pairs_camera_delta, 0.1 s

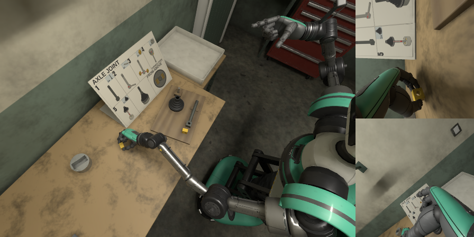R 309 -293 616, -84 52 -16, -54 -76 37, 72, tips 15 -12 123, 15 106 124, 6 43 75, -10 40 66, -22 39 60. L -269 128 864, -69 61 40, 50 79 -35, 23, tips 14 -25 124, 24 -63 125, 6 -64 125, -10 -43 56, -22 -42 51. Base. Camera 867, 9 -46 -88

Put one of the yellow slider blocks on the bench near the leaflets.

R: position x=-1 y=+0 z=+0 rotation rx=+0.1 ry=-0.1 rz=+0.0 grip=-1 thumb thumb_x=+0 thumb_y=+0 thumb_z=+0 index index_x=+0 index_y=+0 index_z=+0 middle middle_x=+0 middle_y=+0 middle_z=+0 ring ring_x=+0 ring_y=+0 ring_z=+0 little little_x=+0 little_y=+0 little_z=+0 | L: position x=+0 y=+2 z=+2 rotation rx=+0.0 ry=+0.2 rz=-0.1 grip=-15 thumb thumb_x=+3 thumb_y=-14 thumb_z=-4 index index_x=-1 index_y=+6 index_z=-2 middle middle_x=+0 middle_y=+7 middle_z=-2 ring ring_x=+0 ring_y=+1 ring_z=+1 little little_x=+0 little_y=+0 little_z=+0 | base forward=+0 left=+0 turn_left=+0.0
